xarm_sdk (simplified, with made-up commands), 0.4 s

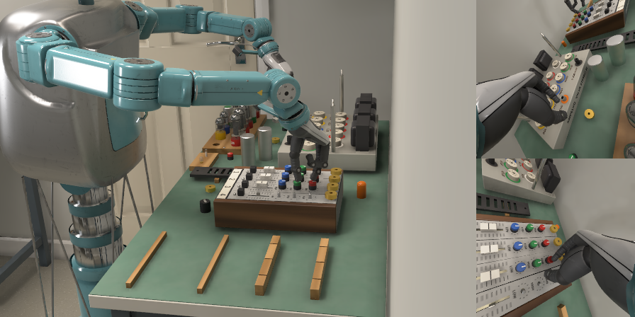R 626 -188 109, -14 -11 -98, 75 64 -17, 12, tips 15 28 124, 15 66 125, 6 43 74. L 485 330 132, 0 0 -100, -82 57 0, 12, tips 15 -28 124, 15 -66 125, 7 -44 74. Base. Camera 796 -1454 643, -23 91 -36, 97 22 -6
right.set_servo_cartesian([625.5, -187.7, 109.2, -170.0, -0.3, 130.2])
right.set_gripper_position(105)
right.move_thumb(15.0, 27.9, 124.1)
right.move_index(15.3, 66.3, 125.4)
right.move_middle(6.3, 43.1, 74.2)
left.set_servo_cartesian([485.1, 330.3, 132.0, -179.9, -0.1, -125.0])
left.set_gripper_position(105)
left.move_thumb(15.1, -28.1, 124.3)
left.move_index(15.2, -66.3, 125.4)
left.move_middle(6.6, -43.6, 73.8)
base.move(0.0, 0.0, 0.0)

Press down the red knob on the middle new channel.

right.set_servo_cartesian([625.7, -188.6, 99.0, -170.1, -0.2, 130.2])
right.set_gripper_position(106)
right.move_thumb(14.7, 28.5, 124.1)
right.move_index(15.2, 66.1, 125.3)
right.move_middle(6.2, 43.2, 74.5)
left.set_servo_cartesian([485.1, 330.5, 131.8, -179.9, -0.1, -125.0])
left.set_gripper_position(107)
left.move_index(15.4, -66.2, 125.3)
left.move_middle(6.6, -43.7, 73.7)
base.move(0.1, -0.1, 0.0)
